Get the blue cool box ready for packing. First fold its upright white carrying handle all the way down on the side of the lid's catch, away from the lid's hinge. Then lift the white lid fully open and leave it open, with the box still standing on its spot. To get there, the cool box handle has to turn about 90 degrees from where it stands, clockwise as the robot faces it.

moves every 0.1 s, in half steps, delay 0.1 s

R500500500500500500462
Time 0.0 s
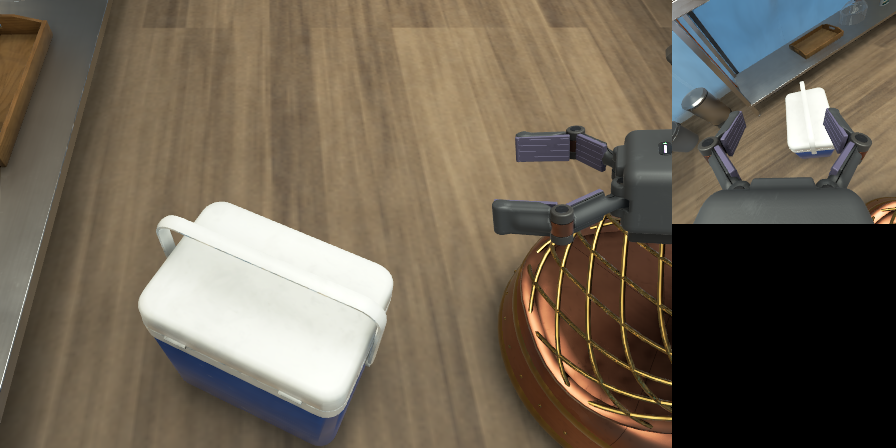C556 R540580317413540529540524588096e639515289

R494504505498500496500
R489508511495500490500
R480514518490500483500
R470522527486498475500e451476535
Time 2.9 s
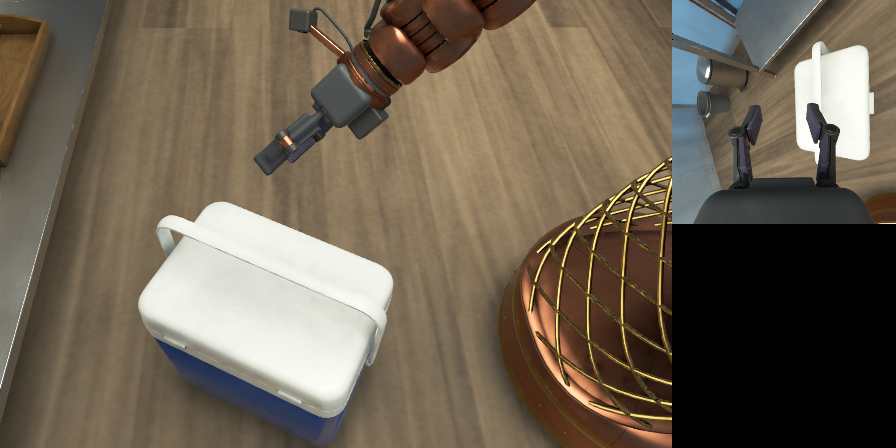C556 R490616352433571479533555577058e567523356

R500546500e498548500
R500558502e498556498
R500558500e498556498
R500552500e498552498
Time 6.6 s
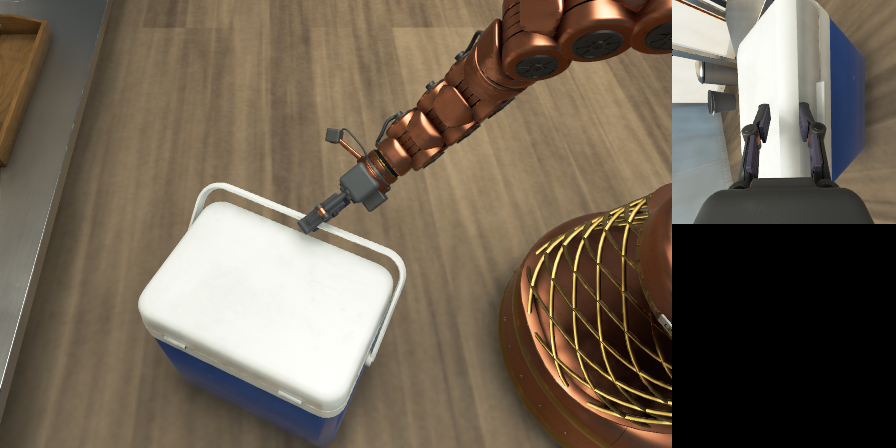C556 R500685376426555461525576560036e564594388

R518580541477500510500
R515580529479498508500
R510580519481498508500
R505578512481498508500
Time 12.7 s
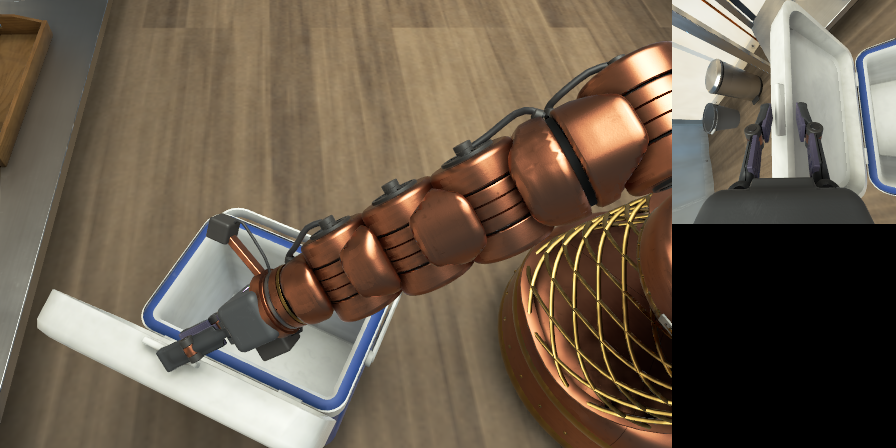C556 R466639301422561486532558575031e564566321

hold
R500502502
hold
hold
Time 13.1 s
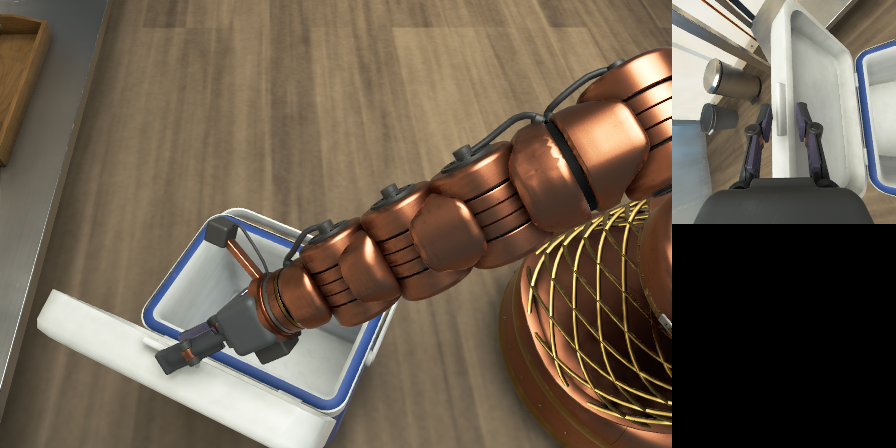C556 R466639301422561487532558575031e564566320

R507484509500500500540
R516464521500500500540
R533444529500500500540
R547432530500500500540
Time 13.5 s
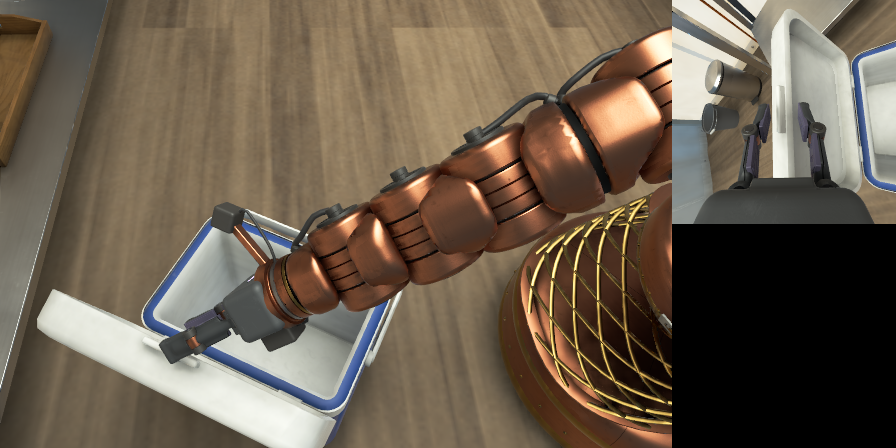C556 R469635304422561487532558575040e565563322

R560428525500500500540
R570430518500500498540
R573440509500500498535
R569448504
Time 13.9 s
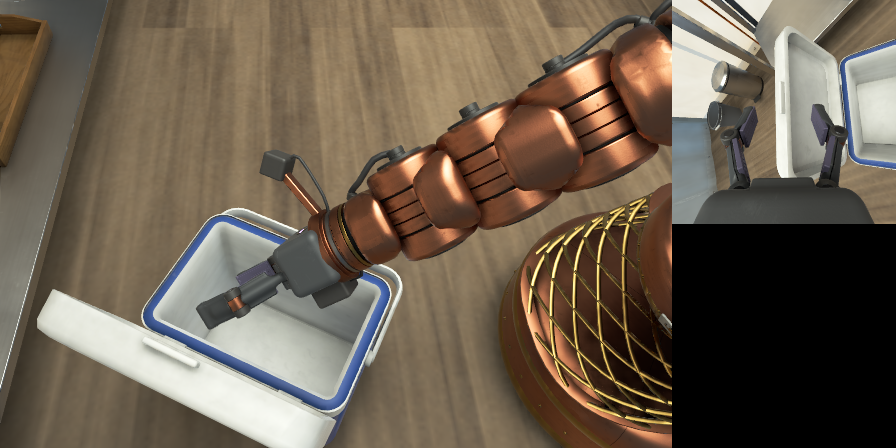C556 R482620309422561487532558575074e577548326

R556462503
R542472500
R522484498
hold
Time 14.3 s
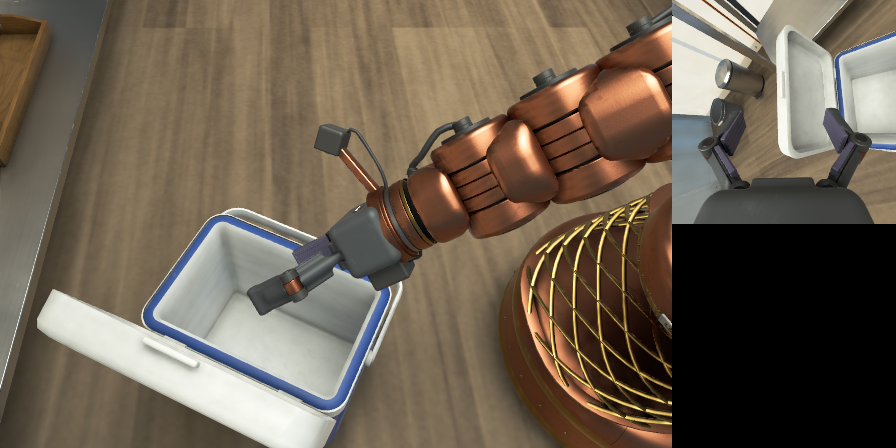C556 R493613310422561487532558575096e589539327

hold
hold
hold
hold
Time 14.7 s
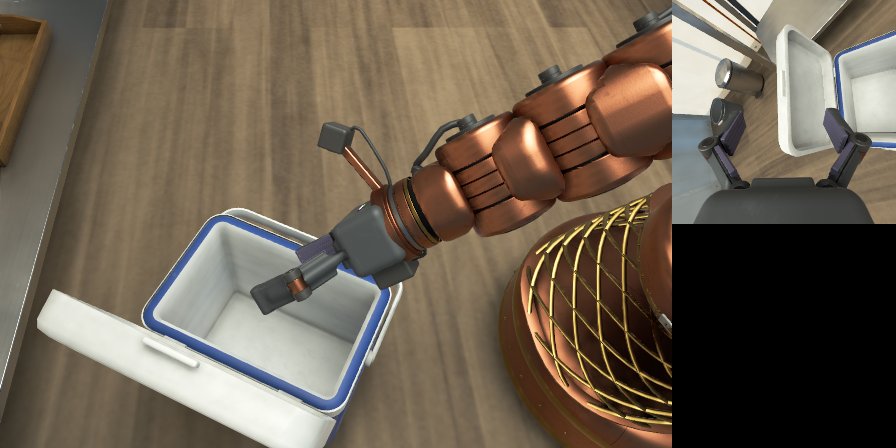C556 R493613310422561487532558575096e590538327

hold
hold
hold
hold
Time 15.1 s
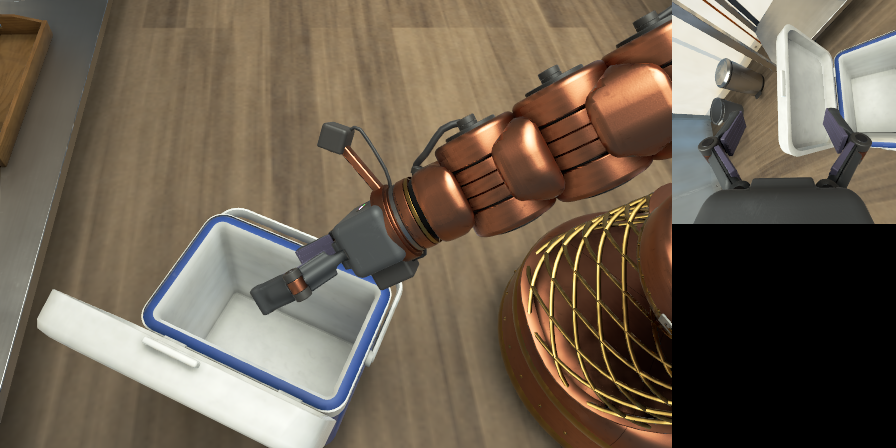C556 R493613309422561487532558575096e590538327

hold
hold
hold
hold
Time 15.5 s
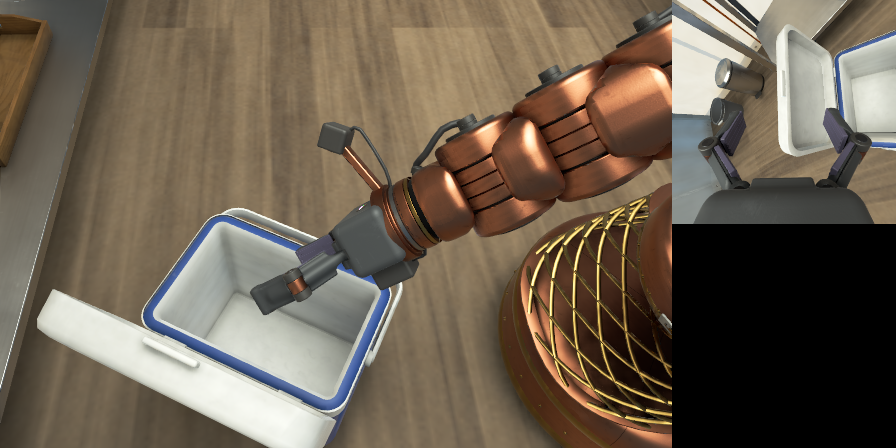C556 R493613309422561487532558575096e590538327

done
